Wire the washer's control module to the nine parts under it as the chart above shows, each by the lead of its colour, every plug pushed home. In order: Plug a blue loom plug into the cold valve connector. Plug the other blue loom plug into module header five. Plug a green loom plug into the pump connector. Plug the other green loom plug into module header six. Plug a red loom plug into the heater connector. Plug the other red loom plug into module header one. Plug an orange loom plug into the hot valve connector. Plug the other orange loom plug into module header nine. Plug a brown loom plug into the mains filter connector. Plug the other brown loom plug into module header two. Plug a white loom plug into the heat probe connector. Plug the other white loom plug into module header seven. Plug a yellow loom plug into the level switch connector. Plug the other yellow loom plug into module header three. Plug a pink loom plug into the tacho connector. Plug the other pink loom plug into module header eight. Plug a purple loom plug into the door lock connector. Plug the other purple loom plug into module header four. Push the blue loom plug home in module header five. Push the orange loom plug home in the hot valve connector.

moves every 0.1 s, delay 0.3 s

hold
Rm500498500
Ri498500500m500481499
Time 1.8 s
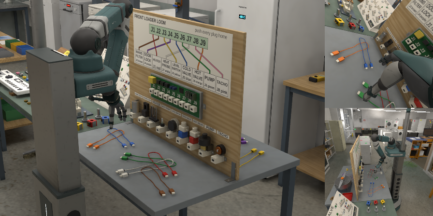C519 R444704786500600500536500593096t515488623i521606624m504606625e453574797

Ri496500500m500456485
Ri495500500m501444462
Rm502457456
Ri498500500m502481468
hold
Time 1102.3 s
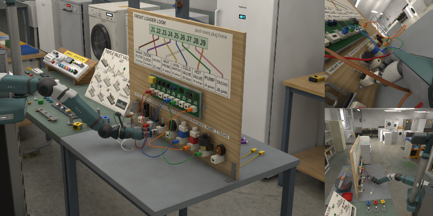C519 R486728818586506550550507414004t511533624i515560626m507545563e357672825

R502497502500500499500
hold
hold
hold
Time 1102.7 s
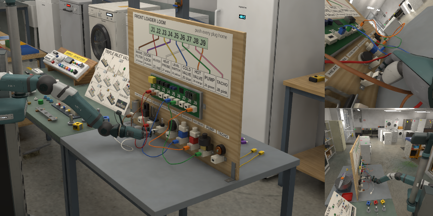C519 R486727818586506550550512414004t511533624i515560626m507545563e357669825

Rt505517495i503482494
R502499501t505518494i503481493
R502499502
R502499502499500499500
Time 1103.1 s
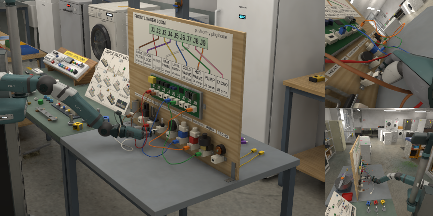C519 R486727818586506551550512414004t511533624i515560626m507545563e357670825

hold
R503498502499500499500
hold
R503498503499500499500
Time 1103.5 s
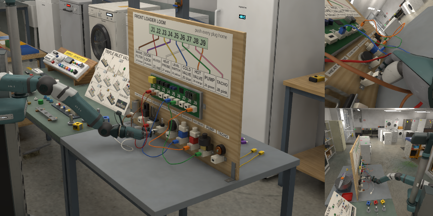C519 R486727818586506551550511414004t511534624i515560626m507545563e357670825

hold
hold
R503499502499500499500t506524491i505475489
Rt506525491i505474489
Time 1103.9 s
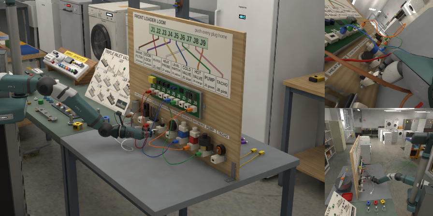C519 R486727818586506551550510414004t512534624i515560626m507545562e357671825

R504498503499500499500t506526490
R504498503499500498500
hold
R504499503499500499500
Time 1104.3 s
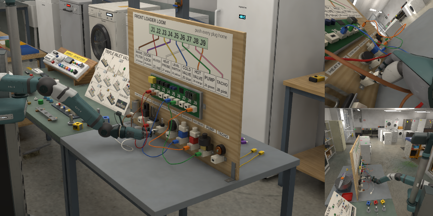C519 R486727818586506551550509414004t512534624i515560626m507545562e357671825

R505499504499499499500
hold
hold
R505499504499500499500t506529488i506470486
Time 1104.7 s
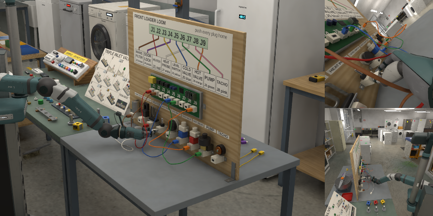C519 R486727818586506551550507414004t512534624i515560626m507545562e357672825

Rt507533485i507466483
R505499504499499499500t507534484i507465482
R506499505498499498500
R506499506t507534484
R506499505
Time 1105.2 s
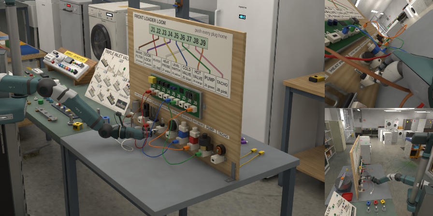C519 R486727818586506551550506414003t512534624i515560626m507545562e357673825

R507499506499499499500
R507499507
R507499507499499499500
hold
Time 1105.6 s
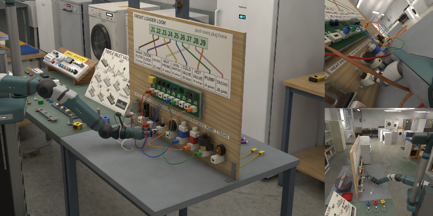C519 R486727818586505551551504414003t513535624i516560626m507545562e357674825

hold
Rt508540478i509458475
Rt508542477i509457473
R507499507t508542476i510456472
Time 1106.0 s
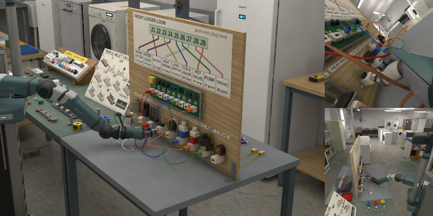C519 R487727819586506551551503414003t513535624i516560626m507545562e357674825

R507499506
R508499507
R508500507
R508500508
R509500508
hold
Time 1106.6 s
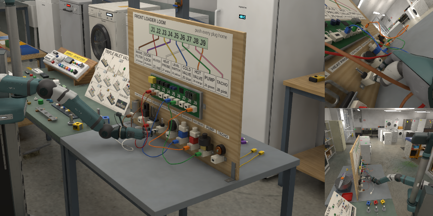C519 R487727819586506551551503414002t513536623i515561626m507545562e357675825

hold
hold
Rt509543474i511452469
R507500507t509544473i511451467
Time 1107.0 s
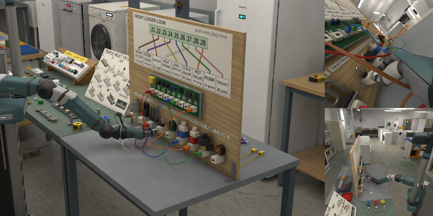C519 R487727819586505551551503414001t513537623i515562626m507545562e357675825

hold
R507500507
R508500508
hold
R509500509500499499500
R510500509
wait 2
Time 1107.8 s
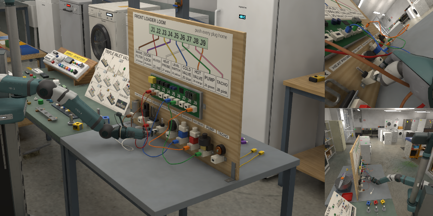C519 R487727820586505551551503414001t513539622i515564626m507545562e357675825

hold
hold
R506500503t508539476i510451470
R504500500499500500500t507534482i509456476
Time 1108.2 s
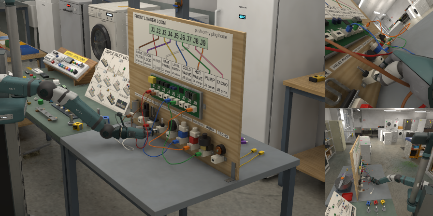C519 R488728821586505552552502414000t513539622i515564626m507545562e357677826

R503500498t506528487i507462482
R503500497500500500500t505524489i506466485
R502500498t504518493i504475490m500500502
R502499499t502504498i501491497m500499507
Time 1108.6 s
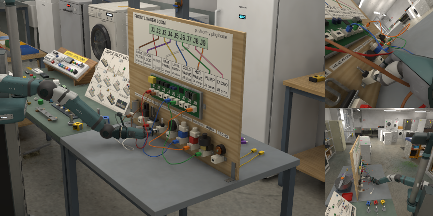C519 R488728820586505551551502414001t513538623i515564626m507545562e357676826

Rt502494500i500503499m500500508
Rt502493501i500505500m499499510
Rt503494501i500505500m499500508
Rm499500508
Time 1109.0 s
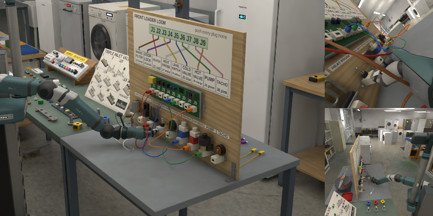C519 R488728820586505551551502414004t513534624i515561626m507544564e357676825

Rt500499500i500501500
R501500501m500501505
Rt499501500
hold
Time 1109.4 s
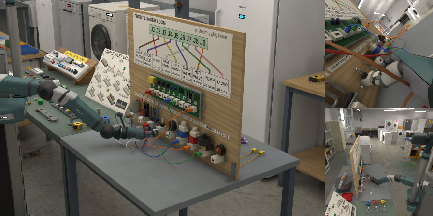C519 R488727819586505551551502414013t516527624i515566626m506543574e357676825

Rm500502502
hold
R500500500
R494500497500501500500m500501501
R487499492
R480499487500502500500
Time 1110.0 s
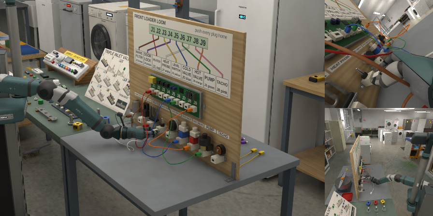C519 R488727819586505551551502414012t515528624i516566626m506544575e357676825

R477499485500502499500
R485499491m500500499
R495499498500500500500m500499498
hold
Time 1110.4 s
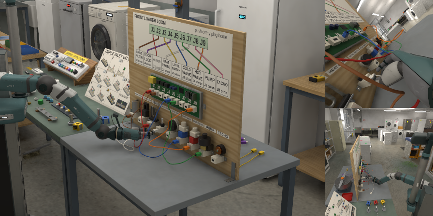C519 R481727815587505549549502413012t515528624i516566626m506544576e357669823

hold
R488499492500501500500
R476499484500503500500
R463499476500504500500
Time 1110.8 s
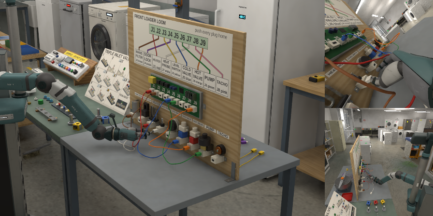C519 R479727813588505548548502412012t515528624i516566626m506544575e356665822

R454498472500505500500
R450490474500505500500
R450480479500505500500
R452469490500503501500i499500500
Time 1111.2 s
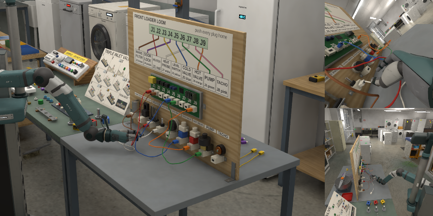C519 R467727805590506544544502410012t515528624i516566626m506543574e355658819

R455463502500501503500
R457463514498499507500i499502500
R462465530496495511500i500501500
R466469543495493514500
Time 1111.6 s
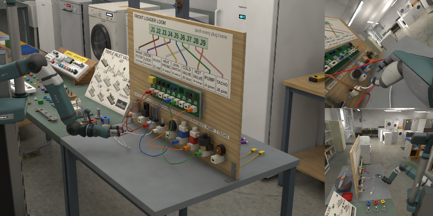C519 R447717800592507539539502408010t515528624i515564625m506542573e349640816

R467472546494491515500
R465472544494491516500
R464472544494490516500
R463473543493489516500
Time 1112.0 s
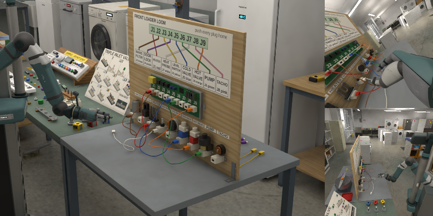C519 R430703813586525544544504410012t515528624i515566625m506543574e335616821

R463474539493489516500
R469478530494491513500
R477484522496493510500
R488492514498496506500
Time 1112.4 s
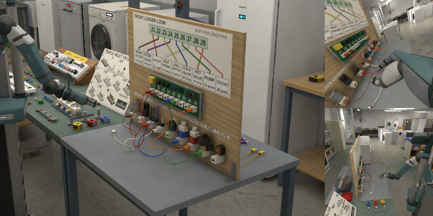C519 R416694828573545551554507416012t515528624i515566625m506543574e313597830

hold
hold
hold
hold
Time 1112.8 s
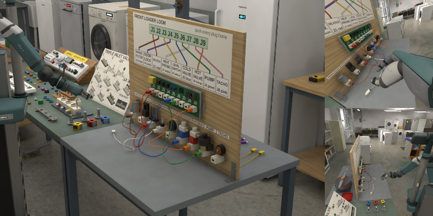C519 R405687838561558555560511421012t515528624i515566625m506543574e297590833

hold
B502500502
B509500506
B519500511
B529500517
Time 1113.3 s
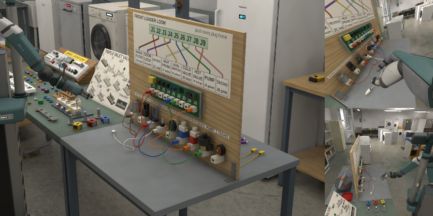C519 R405687838560558555561511421012t515528624i515566625m506543574e297590834

B538501522
R500500500 B546501528
B553501530
R500500500 B559502534
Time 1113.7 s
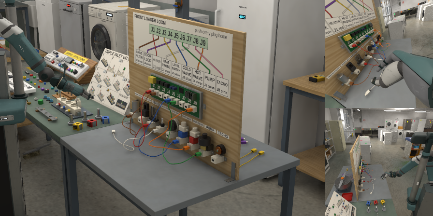C519 R407687836559558556563511423012t515528624i515566625m506543574e299590827

B564502539
B567502540
B568502540
B568503541
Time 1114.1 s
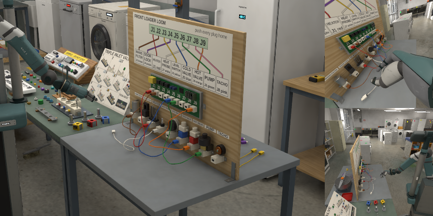C519 R413687827553558562570511430012t515528624i515566625m506543574e305590808

B567503540
B563502537
B559502534
B554502532
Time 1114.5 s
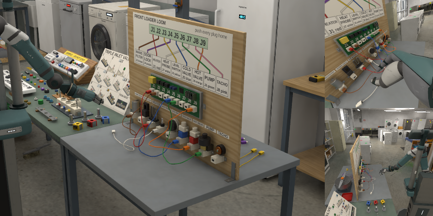C519 R421687816545558568578511439012t515528624i515566625m506543574e317590784

B547502527
B539501522
B529501516
R499499500 B520501512
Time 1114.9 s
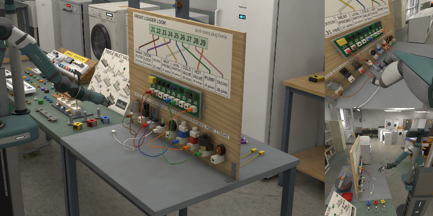C519 R430687807537558573585511448012t515528624i515566625m506543574e330590765

B510500506
B507500506
B513501518
R500500501 B526501535
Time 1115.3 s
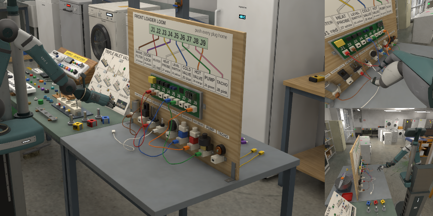C519 R435687803533558574587511452012t515528624i515566625m506543574e338590755

B539502548
R501501499500500500500 B549503558
B553503565
B553503564
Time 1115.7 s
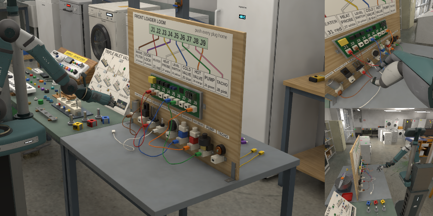C519 R436687805529558576590511458012t515528624i515566625m506543574e341590751

B551503562
B545503556
B534502542
B522501526
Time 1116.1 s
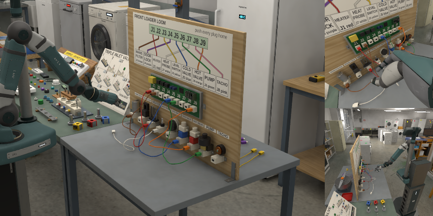C519 R439687811514558580596511475012t515528624i515566625m506543574e356590741

R499499501 B509501510
R500499499
hold
hold
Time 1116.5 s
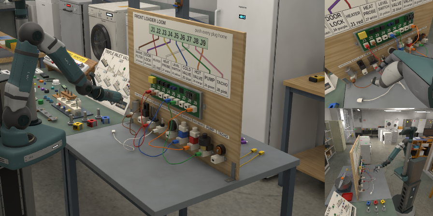C519 R441687816503558581599511489012t515528624i515566625m506543574e368590735

hold
hold
hold
hold
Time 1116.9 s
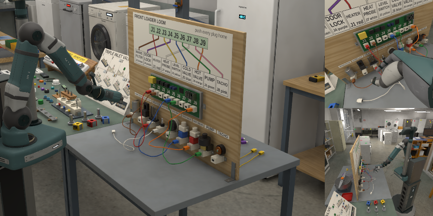C519 R441687816503558581599511488012t515528624i515566625m506543574e368590735

R500500500
hold
R499502501t500496500i500504500 B500500500
R497512504501499499500
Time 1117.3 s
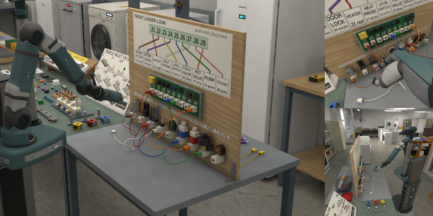C519 R441687816503558581599511489012t515528624i515566625m506543574e368590735

R495525509502498498500
R493540516504497496500
R491550521505496495500
R490554523505495495500
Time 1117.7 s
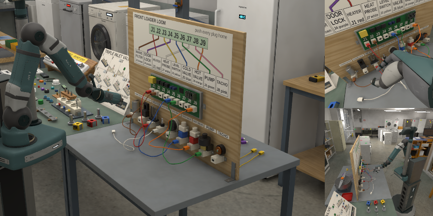C519 R440689817502558582599510490016t515525624i515569625m506543574e369591737

R490554523506495495500
R489554521506496496500
R489552518506496496500
R487540508504497497500
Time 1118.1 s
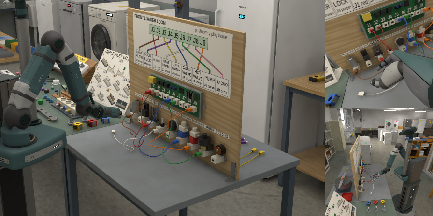C519 R436712827501551586600503497018t515524624i515570625m506543574e384602755

R485526497503498498500
R489512494
R496504497
hold
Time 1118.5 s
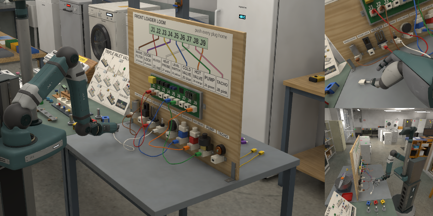C519 R432730833499546589600499502018t515524624i515570625m506543574e394622772

hold
R503499515500499500500
R507499530501498501500
R509499540501498502500
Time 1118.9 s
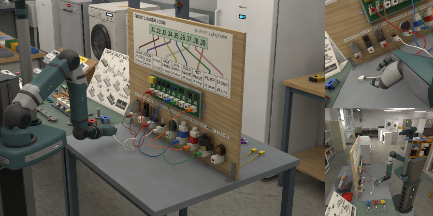C519 R429734832498544590600498503018t515524624i515570625m506543574e395626775

R509501542501497502500
R506514532501498501500
R502529521501498500500
R500527513
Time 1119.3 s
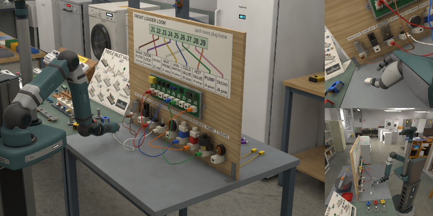C519 R432733845495543590600499506018t515524624i515570625m506543574e394628777

R500517509500499500500
R499507504
hold
hold
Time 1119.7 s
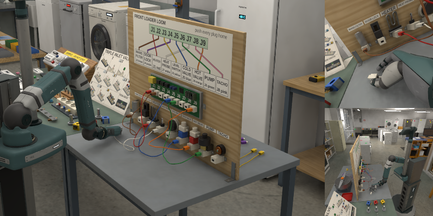C519 R433743854492542590600500509018t515524624i515570625m506543574e395638783

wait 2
R500500500t500506500i500495500
hold
Rt500506500i500495500
Rt500505500i500495500
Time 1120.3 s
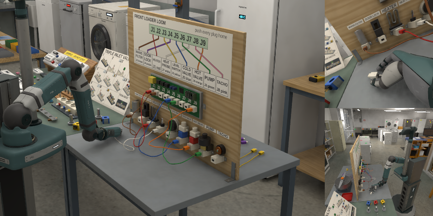C519 R433744855492542590600500509018t515524624i515570625m506543574e395640784

Rt500504500i500495500
Rt500505500i500494500
Rt500501500i500498500
Rt501505498i501495498m500500499
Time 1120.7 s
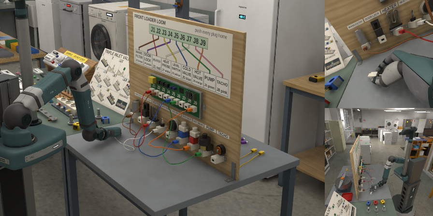C519 R433744855492542590600500509007t515531625i515564626m506543574e395640784

Rt501509497i502491497m500500497
Rt501511496i502490496
Rt501511497i502489497m500500497
Ri501489497m500500497
Rm500500497
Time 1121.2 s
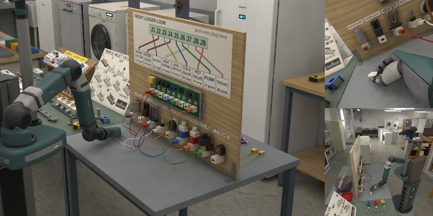C519 R433744855492542590600500509005t515532624i516561625m506543573e395640784

Rm500500497
hold
R500497499t501515495i502486495m500500497
R499491497t501516495i502485495m500500497
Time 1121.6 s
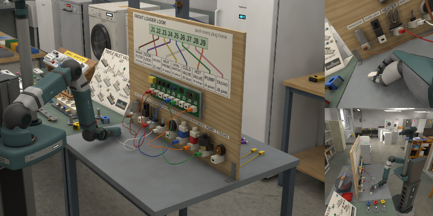C519 R433744855492542590600500509004t515533624i516561625m506544569e395640784

R497483492t501517495m500500497
R495474486501501500500m500500497
R494469478501502500500i503484494m500501498
R494467470502502500500
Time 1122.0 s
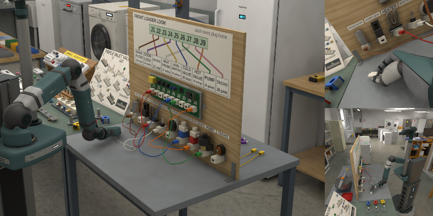C519 R433743854492542590600500509004t515533624i515560625m507544566e395638783

R496466467502503500500
R500464468502504500500
R504463469501505500500
R508462471501505500500
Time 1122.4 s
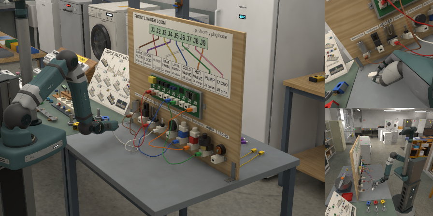C519 R431730845494541591600500506004t515533624i516561625m507544563e393626777

R511462473501506500500
R513463473501506501500
R516464473500507501500
R518464472500507500500
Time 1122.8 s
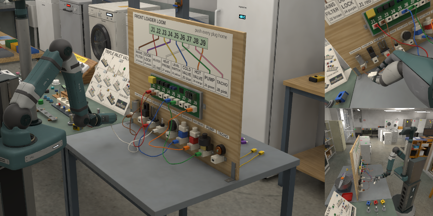C519 R432714831501539592600499500004t515533624i516560625m507545563e389611765

R520466472500507500500
R523469472500508500500
R523472475500507500500
R520477479500506500500
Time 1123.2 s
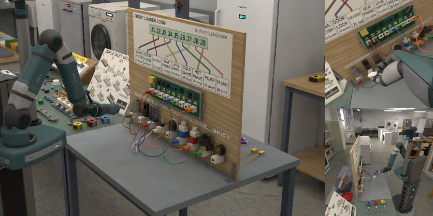C519 R438700821508539592600501491004t515533624i516560625m507545563e382599750

R514485485500504500500
hold
R502498498500501499500
hold
